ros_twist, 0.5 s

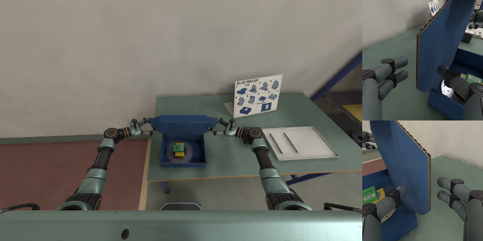R 576 -193 986, 52 81 -26, 84 -54 0, 44, tips 0 -31 146, 12 30 147, -12 30 146. L 576 169 986, 51 -82 -26, -85 -53 0, 44, tips 0 31 145, 12 -30 147, -12 -30 147. Base. Head 0 52. Camera 129 0 1595, 62 0 -78, 0 -100 0

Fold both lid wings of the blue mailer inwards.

right_twist: {linear: {x: -0.005, y: 0.000, z: -0.001}, angular: {x: 0.00, y: -0.02, z: -0.02}}
right_gripper: {position: 0.030}
right_thumb: {thumb_x: 0.000, thumb_y: 0.017, thumb_z: 0.000}
right_index: {index_x: 0.000, index_y: -0.017, index_z: 0.001}
right_middle: {middle_x: 0.000, middle_y: -0.015, middle_z: 0.000}
left_twist: {linear: {x: -0.005, y: 0.000, z: 0.000}, angular: {x: 0.00, y: 0.00, z: 0.02}}
left_gripper: {position: 0.029}
left_thumb: {thumb_x: 0.000, thumb_y: -0.017, thumb_z: 0.000}
left_index: {index_x: 0.000, index_y: 0.016, index_z: 0.000}
left_middle: {middle_x: 0.000, middle_y: 0.018, middle_z: 0.000}
cmd_vel: {linear: {x: 0.000, y: 0.000}, angular: {z: 0.000}}
head: {pan: 0.00, tilt: 0.00}
